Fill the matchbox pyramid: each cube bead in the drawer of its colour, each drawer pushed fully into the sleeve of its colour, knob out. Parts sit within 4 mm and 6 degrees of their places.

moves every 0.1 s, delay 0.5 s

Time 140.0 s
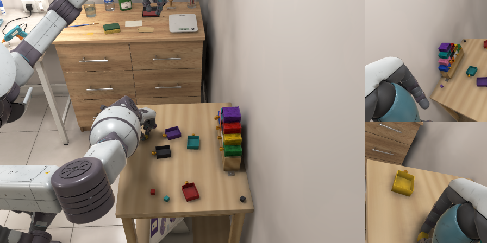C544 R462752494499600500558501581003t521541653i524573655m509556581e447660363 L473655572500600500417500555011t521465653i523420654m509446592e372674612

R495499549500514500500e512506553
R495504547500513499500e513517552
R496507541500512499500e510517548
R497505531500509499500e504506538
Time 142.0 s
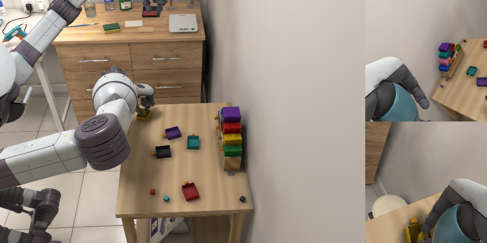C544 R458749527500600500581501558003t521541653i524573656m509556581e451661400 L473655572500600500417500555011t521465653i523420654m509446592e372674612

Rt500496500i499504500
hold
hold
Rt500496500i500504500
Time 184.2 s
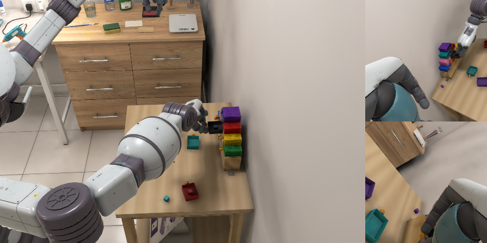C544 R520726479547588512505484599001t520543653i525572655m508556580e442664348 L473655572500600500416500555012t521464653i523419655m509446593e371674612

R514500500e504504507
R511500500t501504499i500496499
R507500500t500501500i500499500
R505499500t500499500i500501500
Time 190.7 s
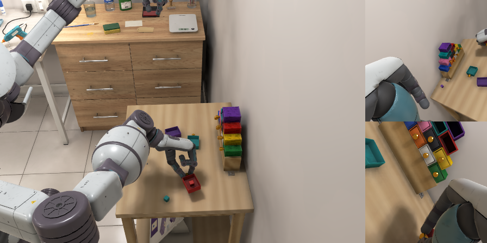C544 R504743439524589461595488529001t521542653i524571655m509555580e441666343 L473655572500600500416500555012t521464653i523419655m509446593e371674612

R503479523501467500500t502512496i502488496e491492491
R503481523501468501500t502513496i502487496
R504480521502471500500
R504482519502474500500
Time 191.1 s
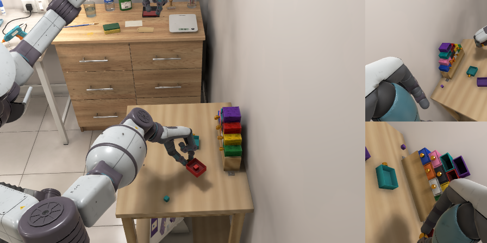C544 R505735450538588473573488567001t522543653i524571655m509556580e437663338 L473655572500600500416500555012t521464653i523419655m509446593e371674612

R506484518501476500500e505508503
R507484518500476500500e513526506
R511488515499479501500
R519491511499485501500
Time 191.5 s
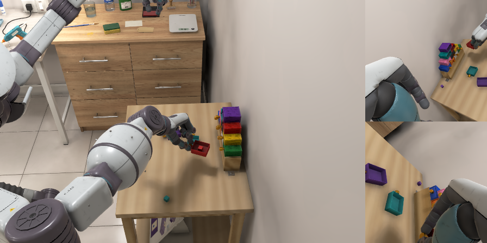C544 R506728459545589491540489591000t522543653i524571655m509556579e433659334 L473655572500600500416500555012t521464653i523419655m509446593e371674612

R522495508500491500500
R518498504
R512499501
R505499500t502511497i502489497
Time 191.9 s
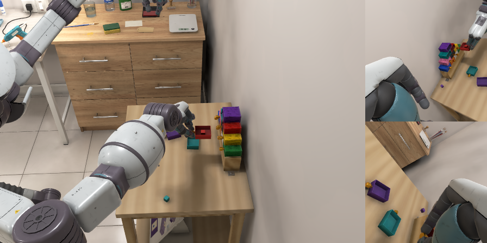C544 R507721468546589508505489599000t522543653i524571655m509556579e436663336 L473655572500600500416500555012t521464653i523419655m509446593e371674612

Rt501507498i501493498
Rt501505498i501495498
hold
R501501500499500500500m500500501
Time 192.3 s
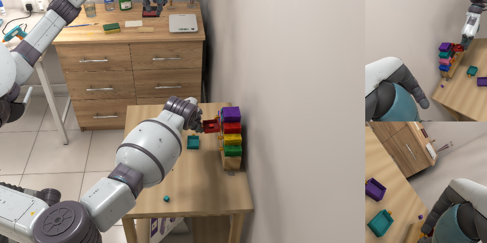C544 R516718472543589514490489599000t522543653i524571655m509556579e441672341 L473656572500600500416500555012t521464653i523419655m509446593e371674612

R504501500499499500500t501506499
R506501500
R507501500e501500502
R505500499500500499500
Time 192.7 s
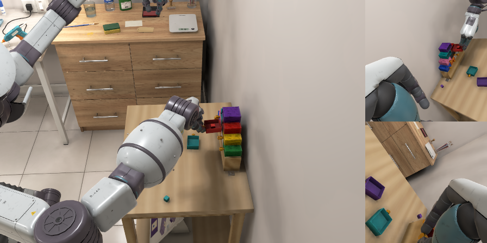C544 R516718472543589514490489599001t522543653i524572655m509556579e441672341 L473655572500600500416500555012t521464653i523419655m509446593e371674612

R503499497
R502500498500502500500
R503501502500506500500
R503500506500507500500
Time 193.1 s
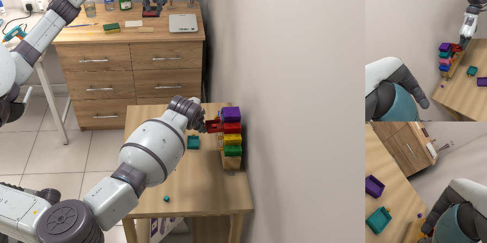C544 R518718472543589514489490599001t522543653i524572655m509556580e442673342 L473655572500600500416500555012t521464653i523419655m509446593e371674612

hold
hold
hold
hold
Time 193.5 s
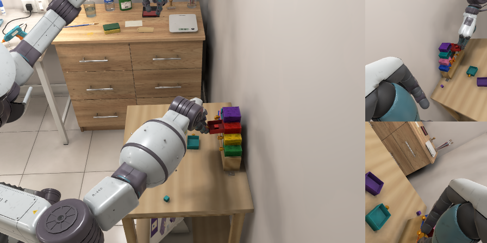C544 R520718471544589513491490599001t522543653i524572655m509556580e442672342 L473655572500600500416500555012t521464653i523419655m509446593e371674612

R504501503497503498500
R509502505495505497500
R513501505t501507498i501494498e504490514
R517500501t501506499e505499511
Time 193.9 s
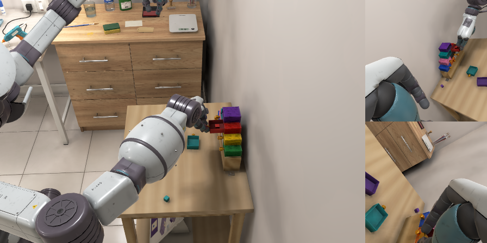C544 R520718473545589511496490599001t522543653i524572655m509556580e442669344 L473655572500600500416500555012t521464653i523419655m509446593e371674612

R519501499e505503509
R519501499e506507509
R515499501t501506498e505505508
R511500501t500504498i500496499
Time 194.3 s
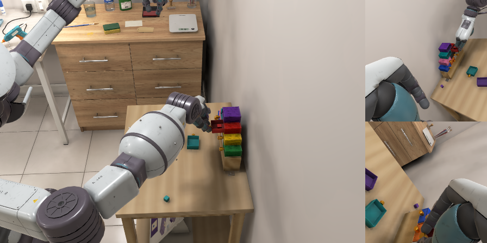C544 R522719473547588506500493600001t522543653i524572655m509556580e443666347 L473655572500600500416500555012t521464653i523419655m509446593e371674612

R507499500t500501500i500499500
R504502500t500500501i500501500
R503500500t500499501
Rt500499500i500501500
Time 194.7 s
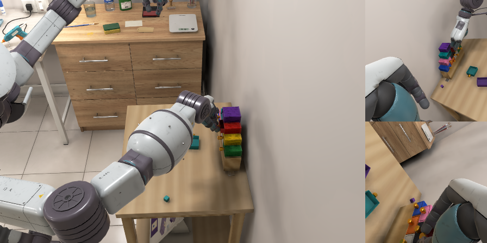C544 R531719474547588505500494600001t522543653i525572655m509556580e445667351 L473655572500600500416500555012t521464653i523419655m509446593e371674612

hold
Rt500496500i500503500
Rt499493500i499506500m500499503
Rt499492499m500499506
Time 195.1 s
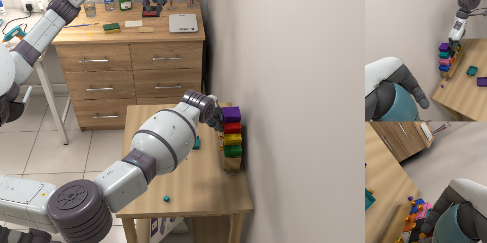C544 R533719474547588505500494600002t522542654i524573655m509556580e446669353 L473655572500600500416500555012t521464653i523419655m509446593e371674612

Rt498494499i499504500m500501506
Ri499503500m500499507
Rt499500500m500501504
Rt500502500i499502500m500500503
Ri499502500m500500503
R500500500t500502501m500500502
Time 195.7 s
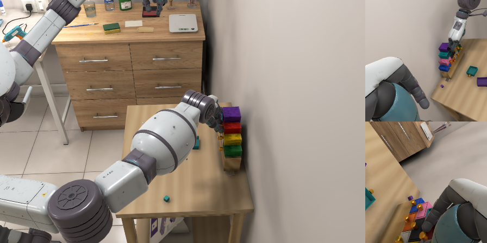C544 R533719474547588505500494600009t522537654i524577655m509555581e446669353 L473655572500600500416500555012t521464653i523419655m509446593e371674612

R494499500i499502501m500500502
R487498499500501500500i499502501m500499502
R480499496500505501500i500499500
R476501493500510502500e487477487
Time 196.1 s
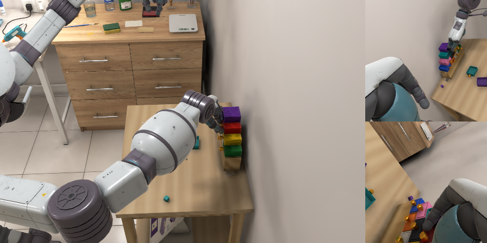C544 R533719474547588505500494600013t521534653i523580654m509555589e446669353 L473655572500600500416500555012t521464653i523419655m509446593e371674612

R477505488500517504500e485469490
R480509482501524506500e485469492
R482511479502529507500t500500499e490487490
R482513477502531507500e494498490
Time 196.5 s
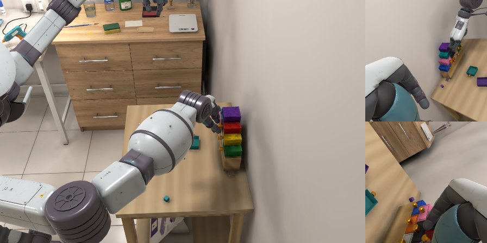C544 R530719473547588504502494600012t521536654i523582655m509554592e445668351 L473656572500600500416500555012t521464653i523419655m509446593e371674612

R482514475503532507500e494497491
R481513474504534507500e497506490
R479513474504535507500e499512489
R480515473505535506500e499508493
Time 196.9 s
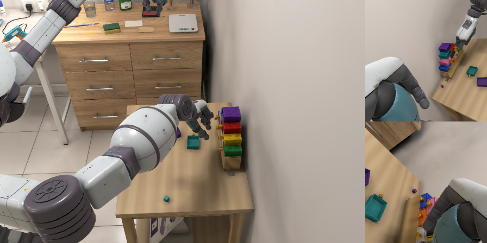C544 R520721466541591492530495595011t521536654i523581655m509554593e439657347 L473655572500600500416500555012t521464653i523419655m509446593e371674612

R481514472505534505500e497501494
R480514472506534505500e497500495
R479514472506535504500e498501496
R479515471506535503500e498503495
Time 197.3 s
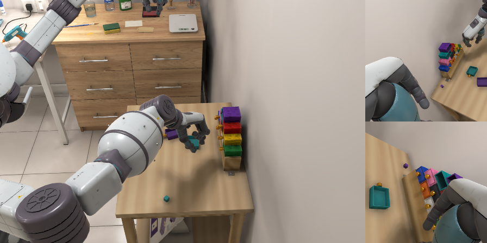C544 R512727455525595481571495570011t522536653i523581655m509554593e437657342 L473655572500600500416500555012t521464653i523419655m509446593e371674612

R479515470507535502500e497504493
R479515470507535501500e497504493
R478515471506535501500
R478515472506534500500
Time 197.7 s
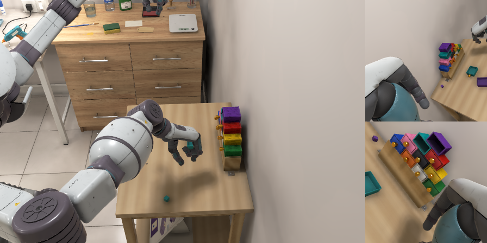C544 R503733443509598481596496527011t522536653i523581655m509554593e436659338 L473655572500600500416500555012t521464653i523419655m509446593e371674612

R480513475505530499500e498509492
R484511479504525499500e498504495
R488508485503518500500
R493505491501511501500
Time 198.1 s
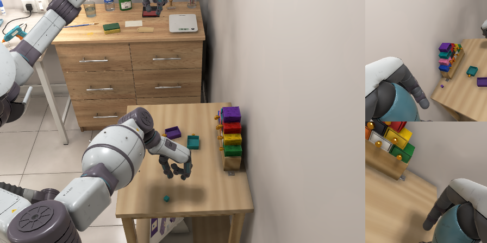C544 R494739431500600490597497476011t522536653i523581655m509554593e434661334 L473655572500600500416500555012t521464653i523419655m509446593e371674612

R496503496500506501500
hold
hold
hold
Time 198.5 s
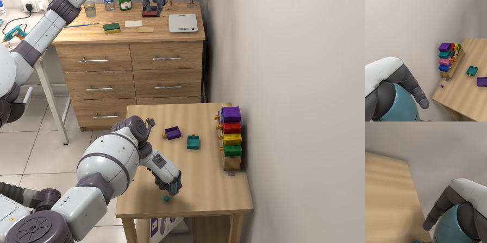C544 R487743421501600499580499439011t522536653i523581655m509554593e433664330 L473655572500600500416500555012t521464653i523419655m509446593e371674612

R500505501
R501509502500499500500
R502514503
R502516503i500498500
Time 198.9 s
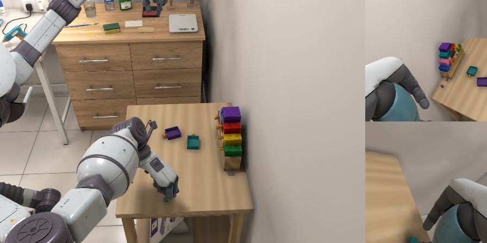C544 R485744419500600499575499433011t522536653i523581655m509554593e433665330 L473655572500600500416500555012t521464653i523419655m509446593e371674612

R501515502t500504500i501495500
R501511500t500507500i501495500
Rt500509500i501495500
Rt500503500i501495500
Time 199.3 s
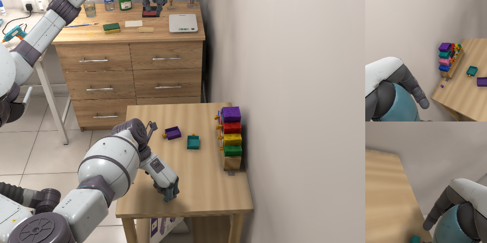C544 R486747420500600499575499434011t522536653i523581655m509554593e433666330 L473655572500600500416500555012t521464653i523419655m509446593e371674612

R500500500t500499500i500498500
Rt500502499i500495498m500500498
Rt500505498i500495498m500499496
Rt501507498i501494498
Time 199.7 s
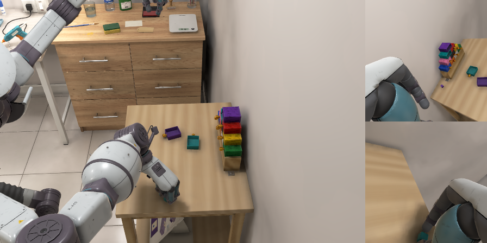C544 R486752420500600499575499434004t522540653i524576655m509554593e435670331 L473655572500600500416500555012t521464653i523419655m509446593e371674612

Ri501495499m500500496
Rt501506499m500500496
R500499500m500500496
R500493500m500500496e498492500
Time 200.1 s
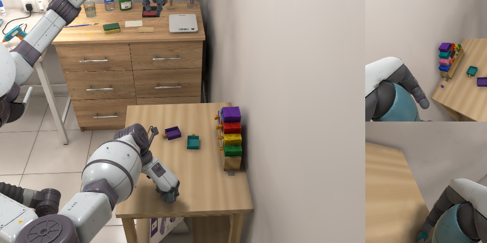C544 R486752420500600499575499434003t521541653i524574655m509554592e435670331 L473655572500600500416500555012t521464653i523419655m509446593e371674612

R500485501500499500500
R502479507500495500500m500501497
R505478514500490500500
R510484525500483500500
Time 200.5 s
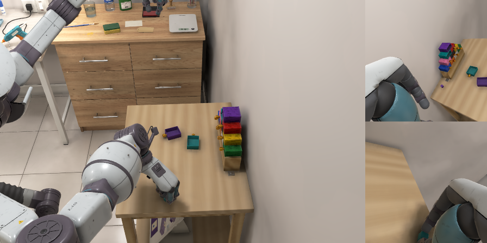C544 R486752420500600499575499434002t521542653i524574655m509554586e435670331 L473655572500600500416500555012t521464653i523419655m509446593e371674612

R514492536500476500500e506496511
R518496545500469500500e508497514
R520496551500464500500e509499515
R521497553501463500500e510506513
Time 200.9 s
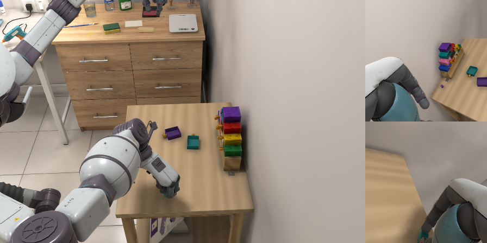C544 R487746422500600499578499438002t521542653i524574655m509554582e434667331 L473655572500600500416500555012t521464653i523419655m509446593e371674612

R521499554502462500500e511508515
R521502554502462499500e512511516
R522502554502462499500e514512521
R521504553502463500500e515515524
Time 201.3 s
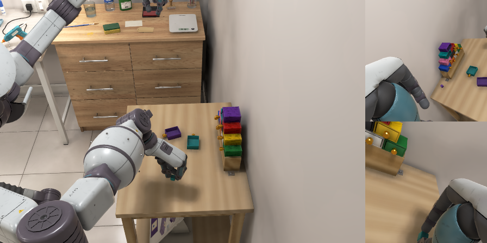C544 R493742438499600498596500471002t521542653i524574655m509555582e436664336 L473655572500600500416500555012t521464653i523419655m509446593e371674612

R520503551502465499500e515516525
R517506543502470499500e514518524
R515504535502476499500e512515523
R510503524502483500500
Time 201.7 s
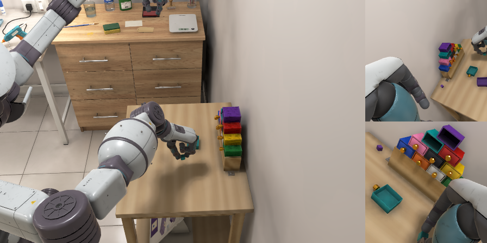C544 R501742461499600498597501526002t521542653i524574655m509555582e441666344 L473655572500600500416500555012t521464653i523419655m509446593e371674612

R505502515501490500500
R502501506501495500500
hold
R500500500
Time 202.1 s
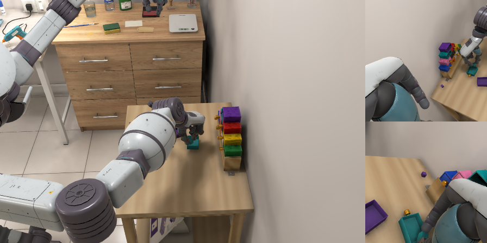C544 R509744481500600498574502567002t521542653i524574655m509555582e448672356 L473655572500600500416500555012t521464653i523419655m509446593e371674612

hold
hold
R500503500
R500507500
